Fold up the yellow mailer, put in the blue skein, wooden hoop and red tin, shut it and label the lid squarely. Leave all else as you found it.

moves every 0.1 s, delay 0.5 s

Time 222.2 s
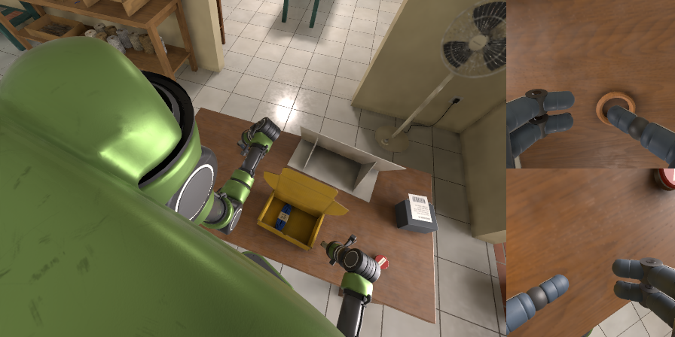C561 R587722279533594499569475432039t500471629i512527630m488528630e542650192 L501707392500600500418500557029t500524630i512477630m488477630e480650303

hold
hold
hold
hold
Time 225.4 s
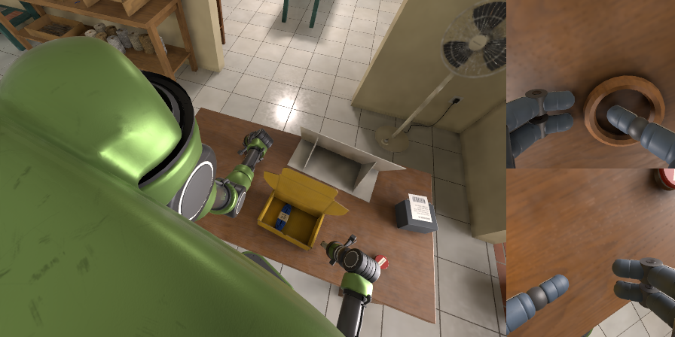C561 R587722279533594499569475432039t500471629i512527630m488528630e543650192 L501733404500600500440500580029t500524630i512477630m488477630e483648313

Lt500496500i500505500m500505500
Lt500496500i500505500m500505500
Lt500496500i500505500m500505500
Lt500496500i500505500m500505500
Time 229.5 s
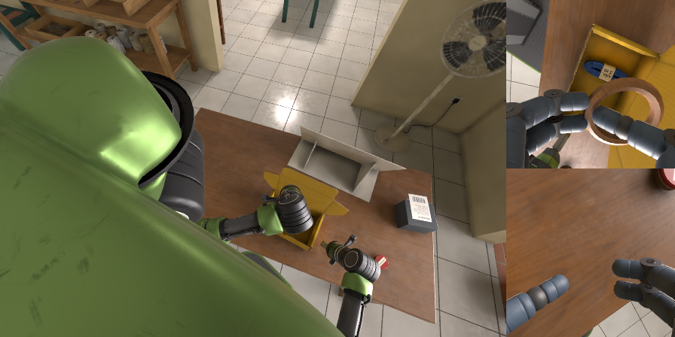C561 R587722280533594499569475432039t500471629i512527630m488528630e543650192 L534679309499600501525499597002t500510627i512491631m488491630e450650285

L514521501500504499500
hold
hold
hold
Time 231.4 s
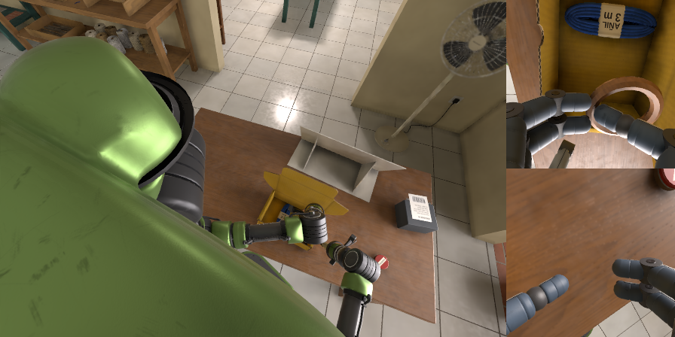C561 R587722280533594499569475432039t500471629i512527630m488528630e543650192 L554706308500600500546500589000t500510629i512494627m488496627e460652285

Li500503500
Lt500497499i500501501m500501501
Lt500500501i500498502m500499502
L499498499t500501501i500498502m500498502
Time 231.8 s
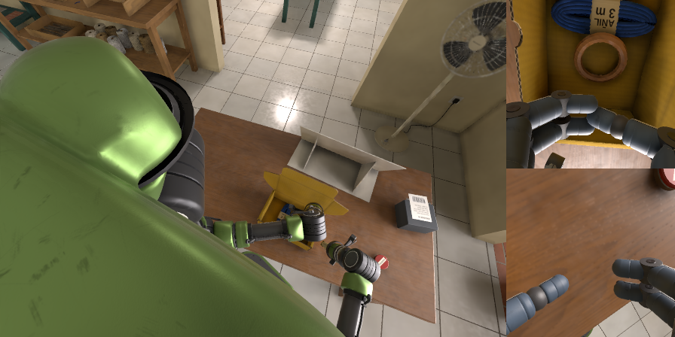C561 R587722280533594499569475432039t500471629i512527630m488528630e543650192 L555712311499600500546501589000t500505626i512497627m488497627e462652285

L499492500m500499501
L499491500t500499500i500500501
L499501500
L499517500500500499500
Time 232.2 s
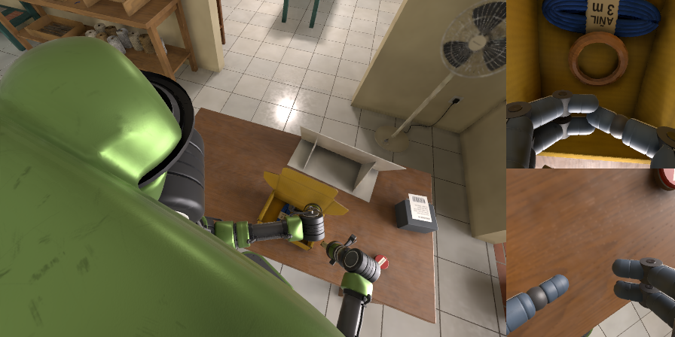C561 R587722280533594499569475432039t500471629i512527630m488528630e543650192 L556716311499600500546500589000t500506628i512497628m488497628e462652285

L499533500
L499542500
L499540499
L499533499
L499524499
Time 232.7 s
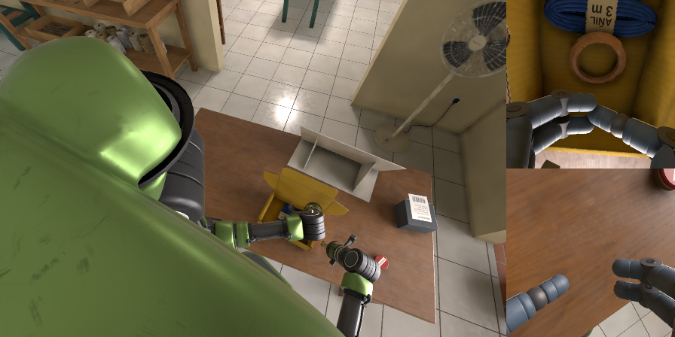C561 R587722280533594499569475432039t500471629i512527630m488528630e543650192 L555714311499600500546500589000t500506629i512496630m488497629e462652285

L499517499
L499511500
L498508499t500498499i500502499m500502500
Lt500495497i500504498m500505498
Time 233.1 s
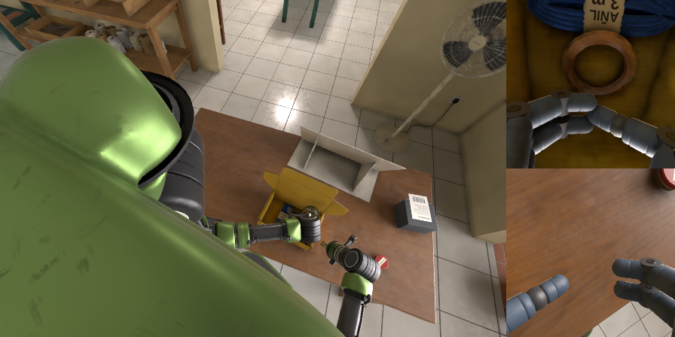C561 R587722280533594499569475432039t500471629i512527630m488528630e543650192 L555726311500600500546500589000t500506629i512496630m488496629e464652285

Lt500493496i500505498m500506497
hold
Lt500494497
L497504500i500504500
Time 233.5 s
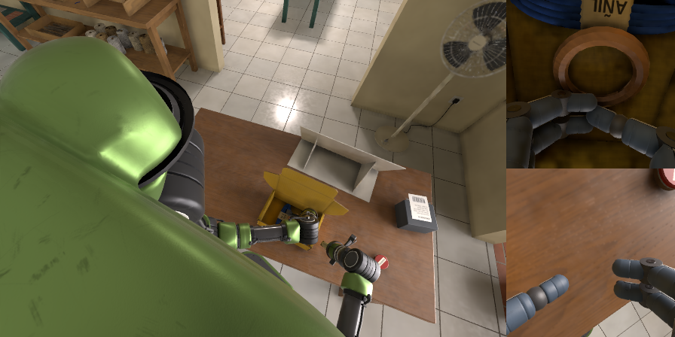C561 R587722280533594499569475432039t500471629i512527630m488528630e543650193 L556730312501600500547500589000t500505627i512497629m488496629e465652286

L498501500
L500499500
L502499500
L505500501
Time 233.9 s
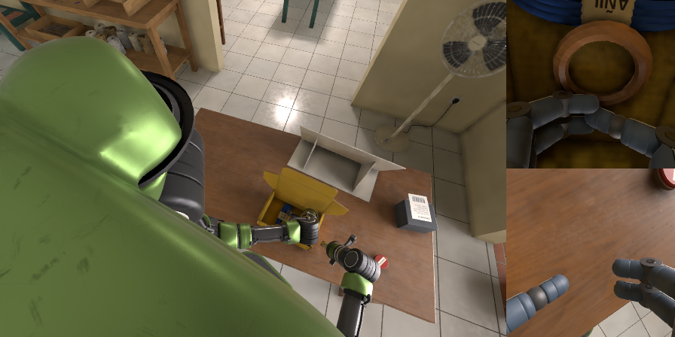C561 R587722280533594499569475432039t500471629i512527630m488528630e543650193 L556731312500600500546500589000t500504626i512498627m488498629e465652286

L509501502
L512501503
L513500503
L512500503
L510500503
L508500503m500505498
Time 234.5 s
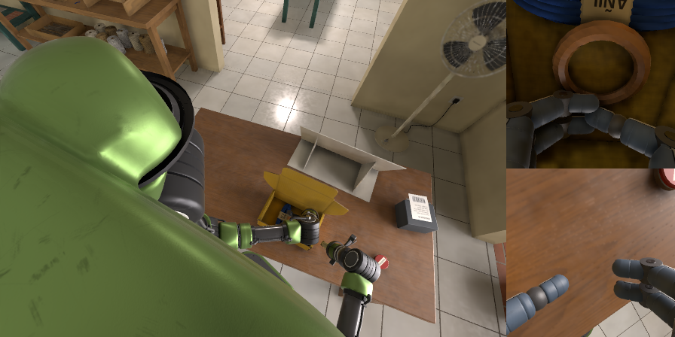C561 R587722280533594499569475432039t500471629i512527630m488528630e543650192 L557730311500600500546500589000t500504627i512498628m488498629e466652286

Lt500496498i500503499m500503499
Lt500500501i500500501m500500501
Lt500502501i500499501m500499501
Li500499501m500499501
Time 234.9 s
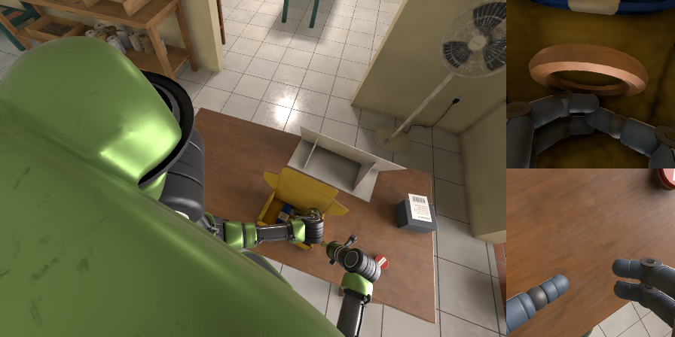C561 R587722280533594499569475432039t500471629i512527630m488528630e543650192 L561730312500600500546500589000t500504627i512498628m488498629e470652286

hold
Lt500499500
hold
hold
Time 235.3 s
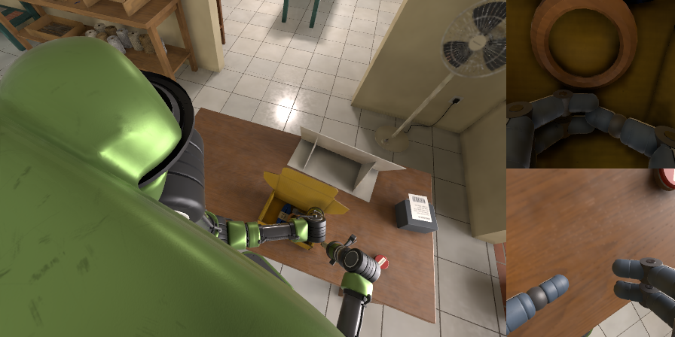C561 R587722280533594499569475432039t500471629i512527630m488528630e543650192 L562731313500600500546500589000t500506629i512497630m488497630e471652286

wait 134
L499502498
L497503497
L494504498
L491503500
L489502503
L487501505
L487500505
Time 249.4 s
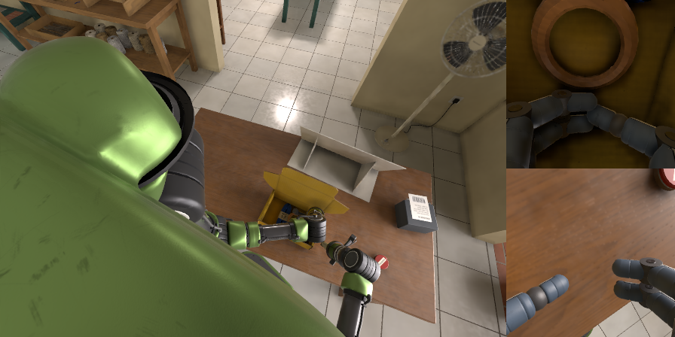C561 R587722280533594499569475432039t500471629i512527630m488528630e542650192 L562731313500600500546500589000t500506629i512497630m488497631e471652286

L489500504
hold
hold
hold
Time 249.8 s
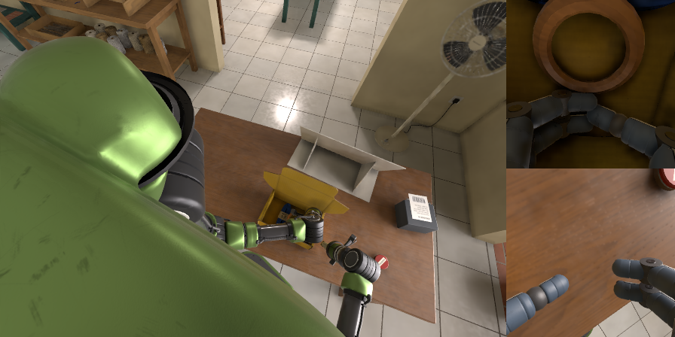C561 R587722280533594499569475432039t500471629i512527630m488528630e542650192 L560732313500600500546500589000t500506629i512497630m488497631e469652286

hold
hold
hold
hold
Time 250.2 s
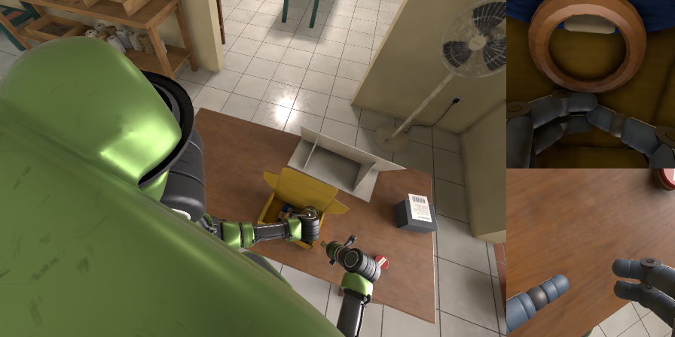C561 R587722280533594499569475432039t500471629i512527630m488528630e543650192 L557732314500600500546500589000t500506629i512497630m488497631e467652286

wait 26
Rt500498502i500502502m500501502
Rt500487510i500512510m500511510
Rt500471516i500529516m500528516
Rt500461514i500535514m500535514
Rt500468507i500530507m500530507
hold
Rt500492499i500511499m500510499
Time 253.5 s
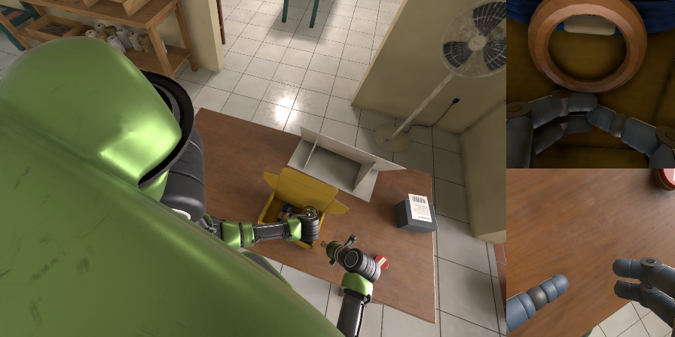C561 R587722280533594499569475432042t500470631i512529631m488529632e543650192 L557732314500600500546500589000t500506629i512497630m488497631e467652286

hold
hold
hold
Rm500501500
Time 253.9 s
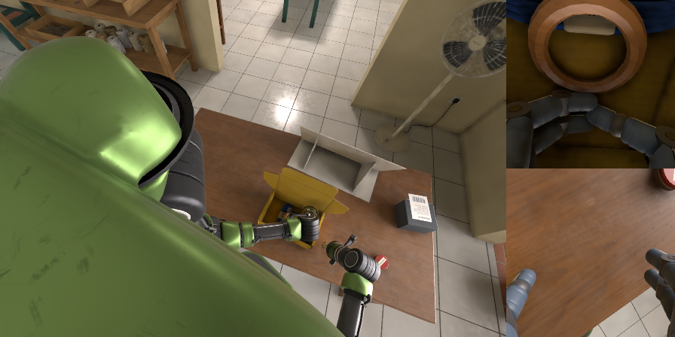C561 R587722280533594499569475432123t500428646i512568647m488569647e542650192 L557732314500600500546500589000t500506629i512497630m488497631e467652286

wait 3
R501497499500496497500t500505500i500494500m500495500 L500495499
R503495499500491493500t500512500i500487500m500488500 L501489498
R505490498499483488500i500488500m500488500 L501479497
R508487497498476483500t500511500i500488500m500489500 L501470496
R510484496497470479500t500511500i500488500m500489500 L501456495
R512483495497467477500t500511500i500488500m500489500 L500446493
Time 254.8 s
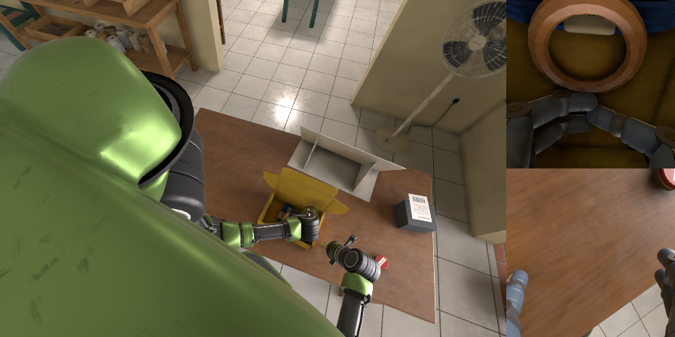C561 R587722280533594499569475432126t500425646i512574646m488574647e542650192 L557732314500600500546500589000t500506629i512497630m488497631e467652286

R512483495496465477500t500511500i500488500m500489500 L497444490
R513484495495465478500t500510500i500488500m500489500 L494448487
R513485496494465479500t500511500i500495500m500490500 L493460487
R514486496493465479500t500504500i500495500m500496500 L494471489
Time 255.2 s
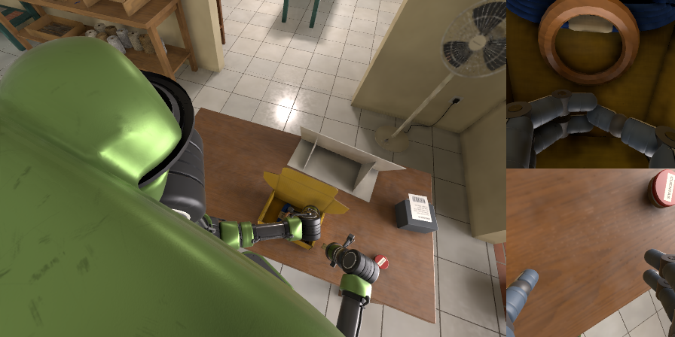C561 R589719279544589505576465445104t500439646i512559647m488560647e542650189 L558726314500600500546500589000t500506629i512497630m488497631e465652285

R514487496491464480500t500504500i500497500m500496500 L496483493
R514489495490464480500
R515490496489464481500t500508499i500493500m500493500
R515492495488464482500t500502500i500498500m500498500
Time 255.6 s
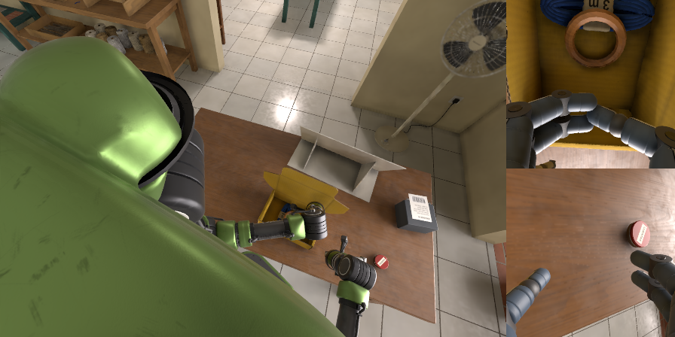C561 R594714278560577521580445476077t500452646i512545647m488546647e540648184 L557710311501600500546500589000t500506629i512497630m488497631e462652285

R515493495486464483500i500501500m500500499
R516493496485464484500i500502500m500502500
R516493496484464485500t500498500i500502500
R517492497483464486500m500501500
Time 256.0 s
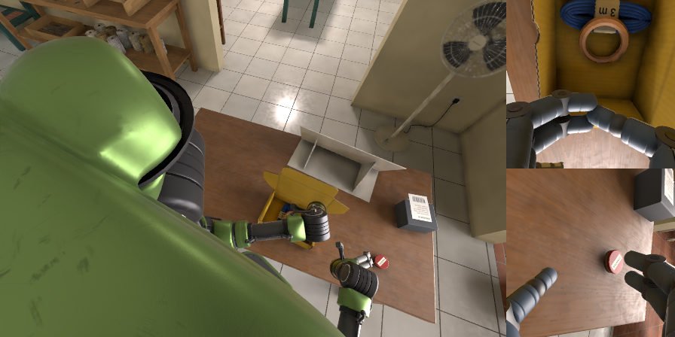C561 R599710278564567538569428510068t500457646i512541647m488542647e537647181 L556704309501600500546500589000t500506629i512497630m488497631e462652286

R517492496482464488500
R517492497481464489500
R516492496480464490500
R517492497478465491500
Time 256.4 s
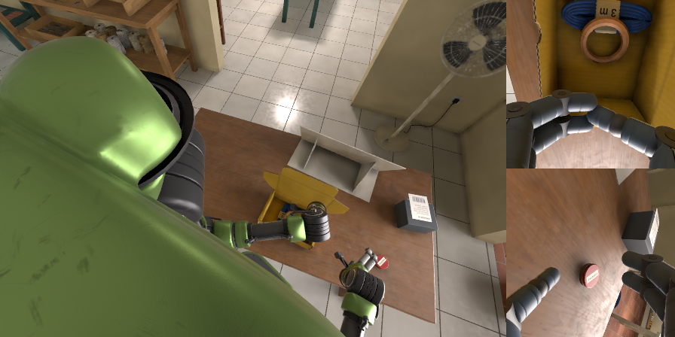C561 R604707277558562553545422543064t500459646i512540647m488540647e534647183 L556704309500600500546500589000t500506629i512497630m488497631e462652286

R517492497477466492500
R517493498476466493500
R517494498475466494500
R517495498474467495500
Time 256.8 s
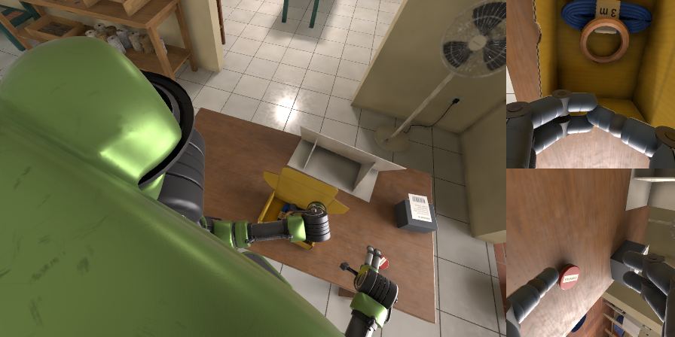C561 R609705276544566561513428568066t500458646i512541647m488541647e533648187 L556704309500600500546500589000t500506629i512497630m488497631e462652286

R518497498473468497500
R518498498473469499500
R518500499472469500500
R517502499471470501500
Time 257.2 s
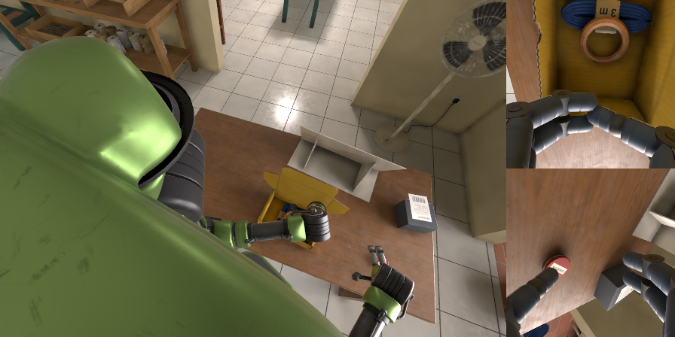C561 R614703275528577557480447582066t500458646i512541647m488541647e538650194 L556704309500600500546500589000t500506629i512497630m488497631e462652286

R517503500470471502500
R516504500470473503500
R513504500475477503500
R510503500480483503500
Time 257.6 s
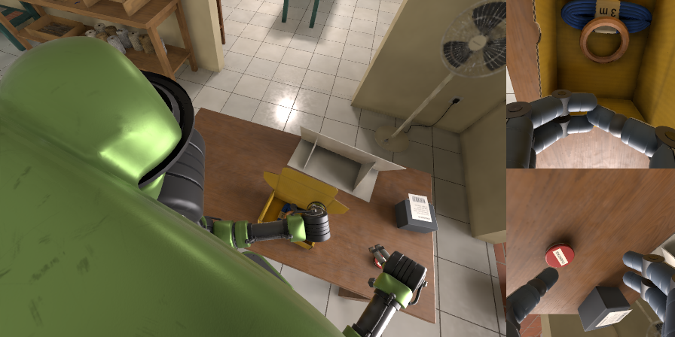C561 R619703275514590541450471581066t500458646i512541647m488541647e546652203 L556704309500600500546500589000t500506629i512497630m488497631e462652285

R506501499488489502500
R503500499
hold
hold
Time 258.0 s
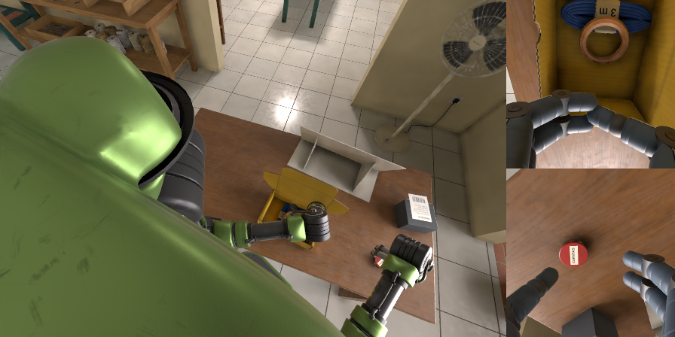C561 R624704274503599514427493568066t500458646i512541647m488541647e554652213 L556704309500600500546500589000t500506629i512497630m488497631e461652285

hold
hold
hold
hold
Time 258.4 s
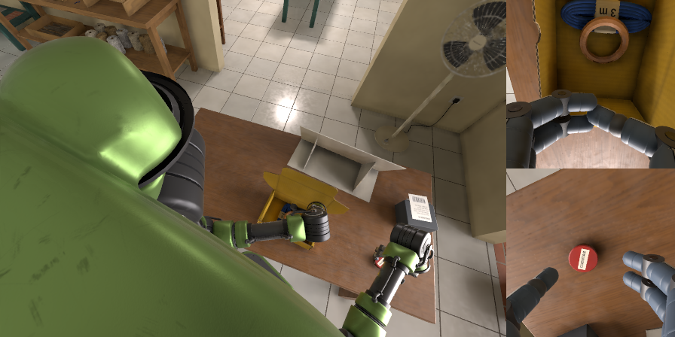C561 R626705273500600500419500559066t500458646i512541647m488541647e557652217 L556704309500600500546500589000t500506629i512497630m488497631e461652285

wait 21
R502504501
R506511503
R513523506
R518533509
R518542509
R514545507
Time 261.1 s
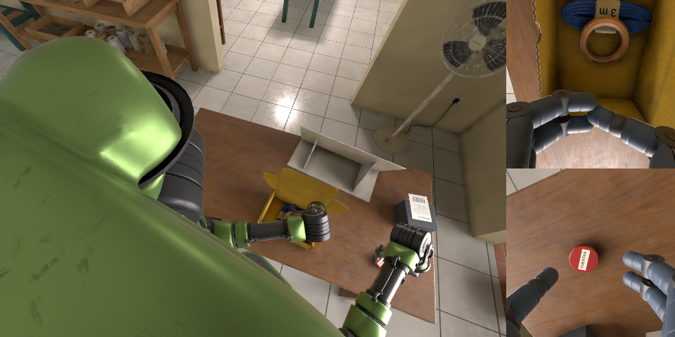C561 R626705274500600500419500559066t500458646i512541647m488541647e557652217 L556704309500600500546500589000t500506629i512497630m488497631e461652285

R508542504
R503535501
R501527500
R500519499
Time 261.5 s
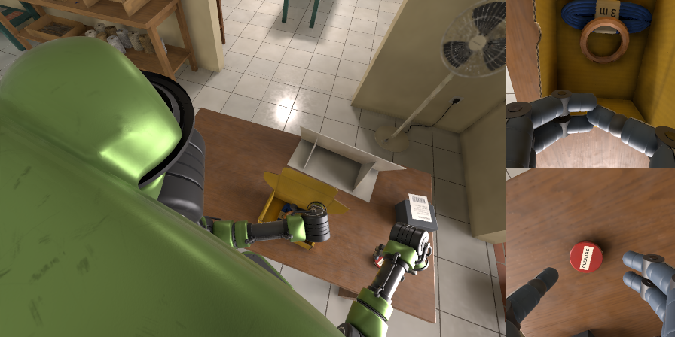C561 R631714276500600500419500559066t500458646i512541647m488541647e561651221 L556704309500600500546500589000t500506629i512497630m488497631e461652285

R499511499
hold
hold
hold
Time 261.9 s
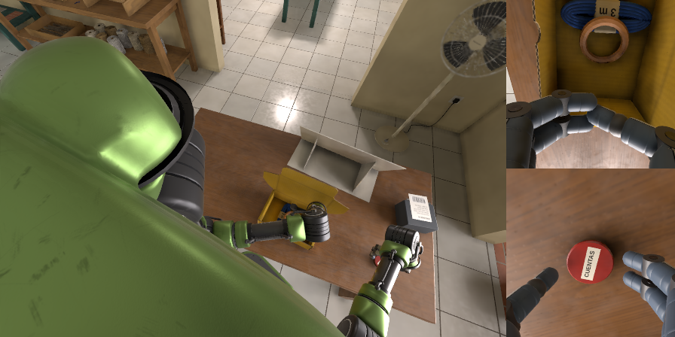C561 R633726277500600500419500559066t500458646i512541647m488541647e563650224 L556704309500600500546500589000t500506629i512497630m488497631e461652285

hold
hold
hold
hold
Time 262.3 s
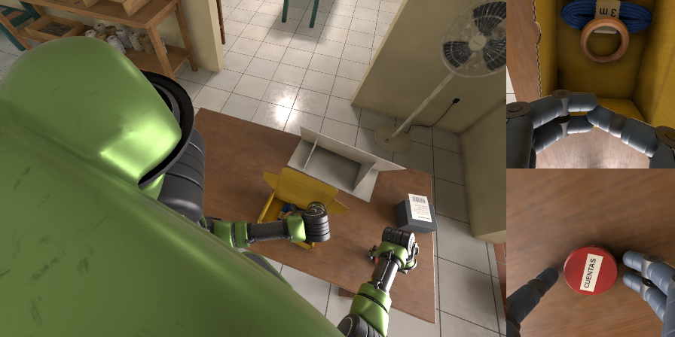C561 R633729277500600500419500559066t500458646i512541647m488541647e564650224 L556704309500600500546500589000t500506629i512497630m488497631e461652285

Rt500505500i500495500m500495500
Rt500512500i500488500m500488500
Ri500488500m500488500
Rt500512500i500489500m500488500
Rt500504499i500497500m500498500
Rt500508498i500495499m500497499
Rt500511497i500492498m500494498
R500500500
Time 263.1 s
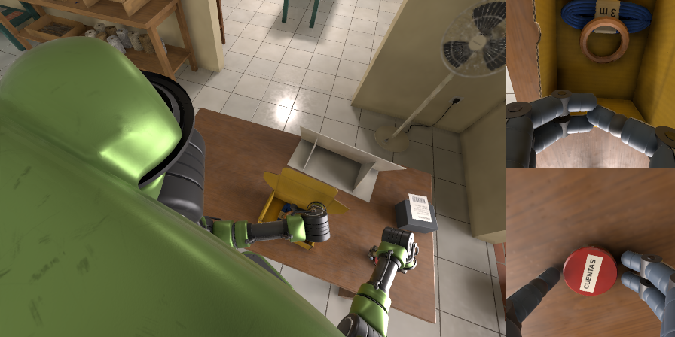C561 R633729277500600500419500559053t500464646i512534647m488535647e564650224 L556704309500600500546500589000t500506629i512497630m488497631e461652285

Rt500512497i500489497m500491498
Ri500489498
hold
hold
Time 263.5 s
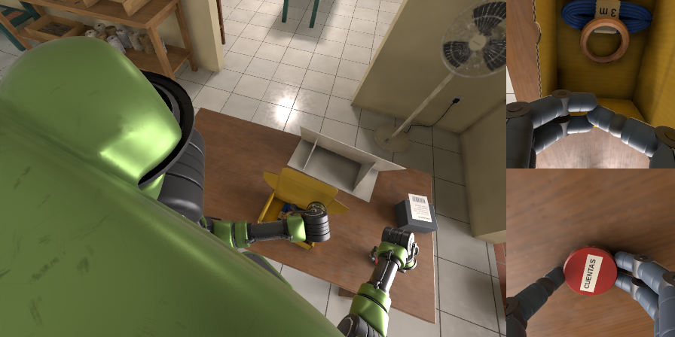C561 R633729277500600500419500559046t500468646i512532647m488531647e564650224 L556704309500600500546500589000t500506629i512497630m488497631e461652285

hold
hold
hold
hold
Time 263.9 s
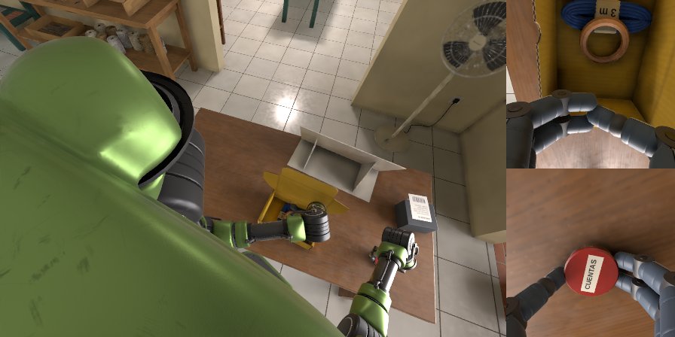C561 R633729277500600500419500559045t500469645i512532647m488530646e564650224 L556704309500600500546500589000t500506629i512497630m488497631e461652285

R499494499 L493499498
R499486499 L485498497
R499472499 L469497493
R497458500 L453495489
R489447503500494500500 L435493485
R478441508500487500500 L423492482
R463446514500476500500 L422492482
R450455519500468500500 L428493484
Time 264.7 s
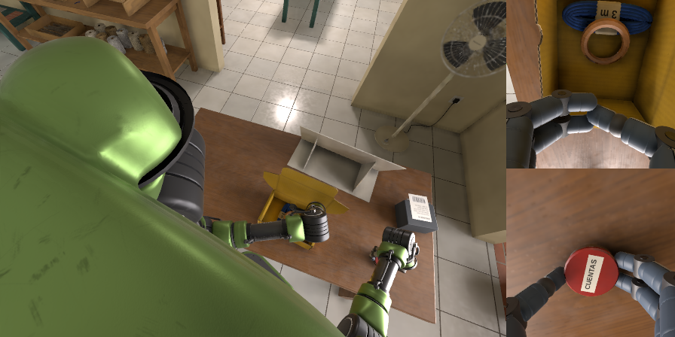C561 R633727277500600500419500559045t500469645i512532647m488530646e563650223 L553704308500600500546500589000t500506629i512497630m488497631e458651285

R441466522500462500500 L445494487
R438474524500459500500 L461496491
R436482524500457500500 L478497495
R436487524500457501500
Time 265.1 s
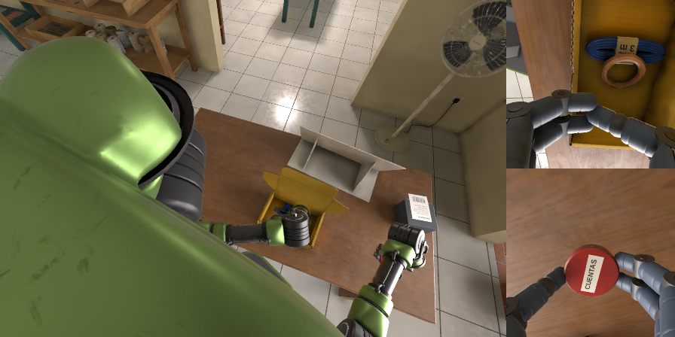C561 R631714278500600500417500555045t500469645i512532647m488530646e561651221 L538702304501600500546500589000t500506629i512497630m488497631e443648285

R436490523500457501500
R436491524500457501500
R435493524500457500500 L499500499
R435494525501457501500
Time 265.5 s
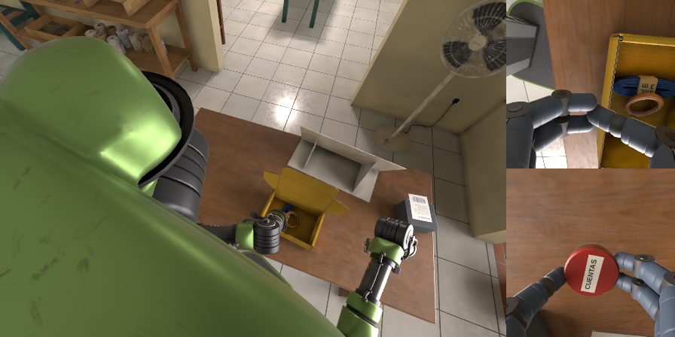C561 R613701285501600500401501517045t500469645i512532647m488530646e553652212 L519700300501600500546500589000t500506629i512497630m488497631e424639289

R435498524501458501500
R436503524501458501500
R438509523500459501500
R441512522500461501500
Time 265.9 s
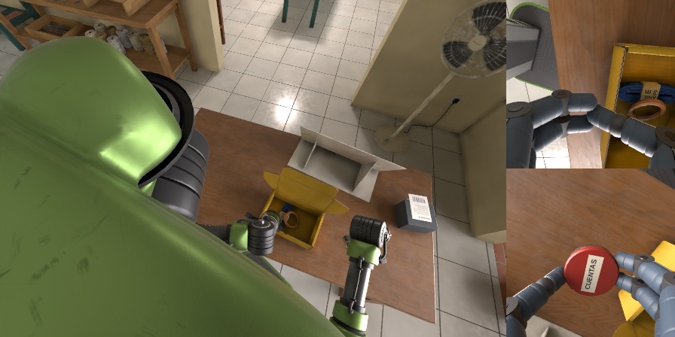C561 R593698293500600499404500472045t500469645i512532647m488530646e550652206 L517700300500600500546500589000t500506629i512497630m488497631e422638289

R452512518500469501500
R465510513501477501500
R479506508501486501500
hold
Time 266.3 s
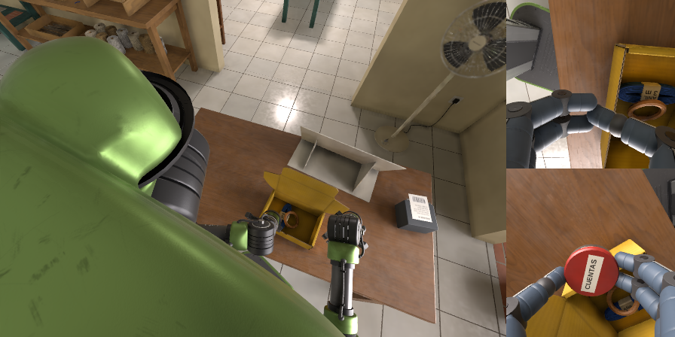C561 R574697300501600500426500433045t500469645i512532647m488530646e551652204 L517700300500600500546500589000t500506629i512497630m488497631e423638289

R496501501
hold
hold
hold
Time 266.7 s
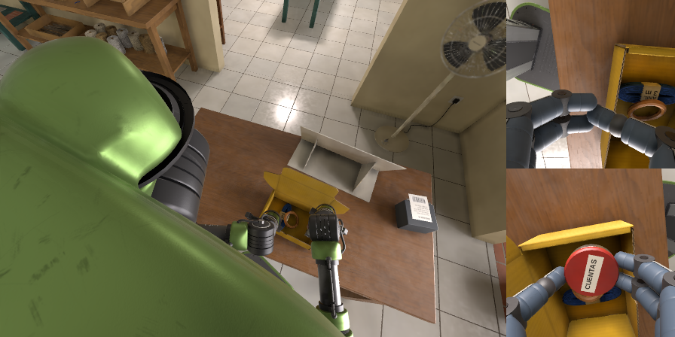C561 R560701306501600499451500413045t500469645i512532647m488530646e552652205 L517700300500600500546500589000t500506629i512497630m488497631e423638289

hold
hold
hold
hold
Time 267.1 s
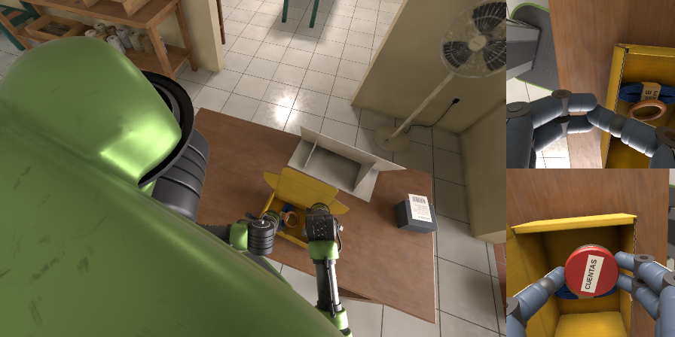C561 R558701306500600500455500411045t500469645i512532647m488530646e552652205 L517700300500600500546500589000t500506629i512497630m488497631e423638289

hold
hold
hold
hold
hold
hold
hold
hold
hold
hold
hold
Rt500510498
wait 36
Ri500488497
hold
hold
hold
hold
hold
hold
hold
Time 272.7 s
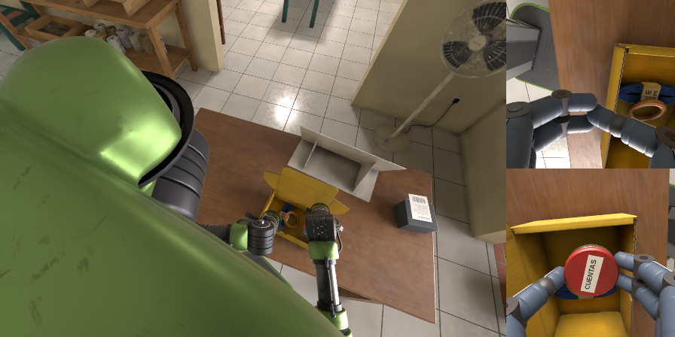C561 R558701306500600500455500411045t500468645i512531646m488530646e552652205 L517700300500600500546500589000t500506629i512497630m488497631e423638289

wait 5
R501503502
R503508505
R506517510
R508527512
R506537510
R504544506
R502546502
R501544500
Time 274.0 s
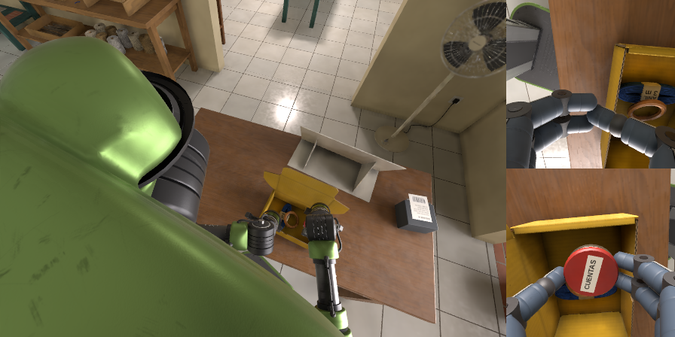C561 R558703307500600500455500411045t500468645i512531646m488530646e552652206 L517700300500600500546500589000t500506629i512497630m488497631e423638289

R500537499
R500529498
R500521499
R500515499
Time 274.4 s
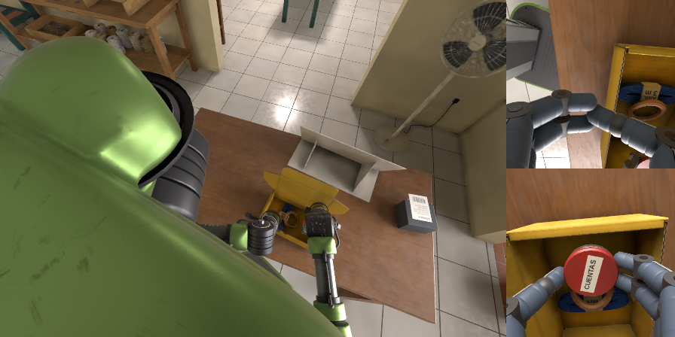C561 R560714310500600500455500411045t500468645i512531646m488530646e551652209 L517700300500600500546500589000t500506629i512497630m488497631e423638289

R500509499
hold
hold
hold
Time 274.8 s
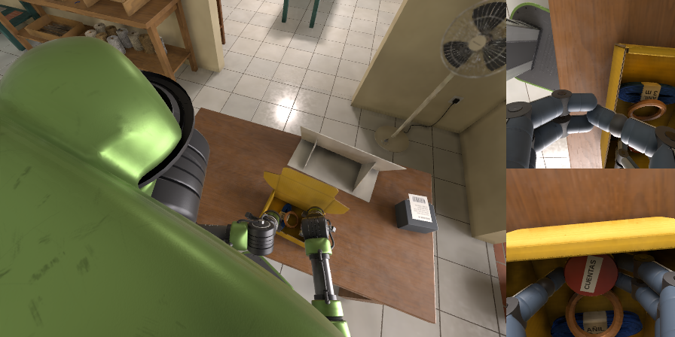C561 R560725311500600500455500411045t500468645i512531646m488530646e552652210 L517700300500600500546500589000t500506629i512497630m488497631e423638289

hold
hold
hold
hold
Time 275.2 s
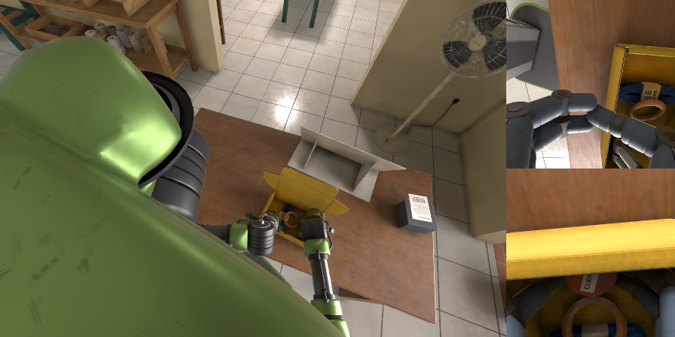C561 R560728311500600500455500411045t500468645i512531646m488530646e552652211 L517700300500600500546500589000t500506629i512497630m488497631e423638289

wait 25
Rt500509499i500491498m500494499
Rt500503500i500497500m500498500
Rt500499500i500501500m500501500
Rt500498500i500502500m500502500
Rt500497500i500503500m500503500
Rt500496500i500504500m500504500
Rt500495500i500506500m500507500
Ri500504500
